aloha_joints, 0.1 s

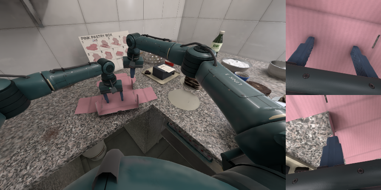R joints 96 11 -93 46 95 -82 37, 645 -96 94, 16 9 -98, 3 99 10, 0. L joints 90 12 -96 69 92 -85 55, 537 33 14, 0 0 -100, 4 100 0, 72. Torso joints 355. Base. Head -15 42. Camera 109 -22 410, 72 -19 -67, -26 -97 0
[1.572, 0.205, -1.672, 1.201, 1.608, -1.475, 0.954, 0.65, 1.674, 0.199, -1.621, 0.810, 1.653, -1.436, 0.647, 0.00, 0.355, 0.000, 0.000, 0.000, -0.264, 0.734]

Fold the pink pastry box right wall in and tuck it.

[1.563, 0.208, -1.674, 1.201, 1.609, -1.467, 0.949, 0.65, 1.618, 0.133, -1.625, 0.669, 1.599, -1.337, 0.571, 0.00, 0.355, 0.000, 0.000, 0.000, -0.266, 0.733]
